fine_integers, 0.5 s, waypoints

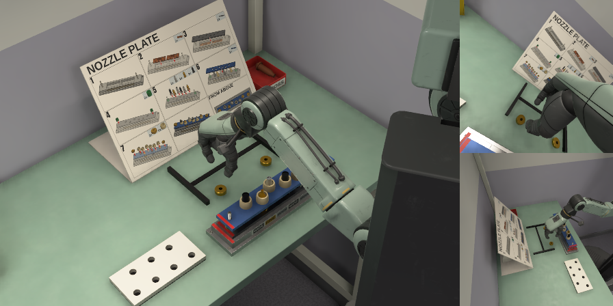R 337 477 99, -1 -1 -100, 53 85 -1, 24, tips 19 26 149, 20 85 150, 7 53 89, -13 49 79. Base. Camera -728 100 1235, 68 22 -70, 30 -96 -2
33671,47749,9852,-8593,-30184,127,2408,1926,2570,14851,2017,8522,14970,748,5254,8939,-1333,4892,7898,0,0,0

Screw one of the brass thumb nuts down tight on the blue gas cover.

33618,47731,6833,-8605,-30188,24,1117,1941,2599,14851,1964,8579,14968,747,5251,8944,-1331,4908,7987,-11,-1,4
